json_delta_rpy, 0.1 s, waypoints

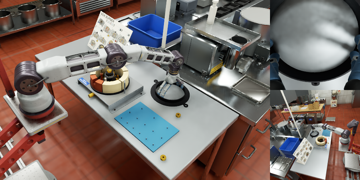R 1004 -296 15, -1 1 -100, -99 11 1, 126, tips 18 -86 136, 18 84 141, -18 84 141, -18 -86 140. Base. Camera 31 -988 1012, 52 55 -65, 74 -67 3

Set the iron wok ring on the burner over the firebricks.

{"arm": {"position": {"x": 0.8, "y": 0.4, "z": 6.7}, "rotation": {"roll": -0.1, "pitch": -0.5, "yaw": 0.0}, "thumb": {"thumb_x": 1.0, "thumb_y": -29.7, "thumb_z": -25.1}, "index": {"index_x": 0.0, "index_y": 35.7, "index_z": -33.2}, "middle": {"middle_x": 0.0, "middle_y": 36.7, "middle_z": -33.4}, "ring": {"ring_x": 0.0, "ring_y": -31.6, "ring_z": -29.2}}, "base": {"forward": 0.3, "left": -0.1, "turn_left": 0.0}}
